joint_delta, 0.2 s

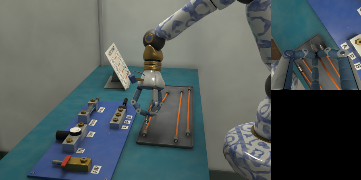R joints -10 20 -15 109 33 57 43, 484 77 76, 1 38 -93, 41 -85 -34, 5, tips 0 -11 131, 13 6 132, -6 1 133. Torso joints 434. Base. Camera 385 995 497, 15 -93 -34, -99 -15 0

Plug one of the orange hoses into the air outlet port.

R456493509486449463508495t500501499i492497496m508497494 B500500500
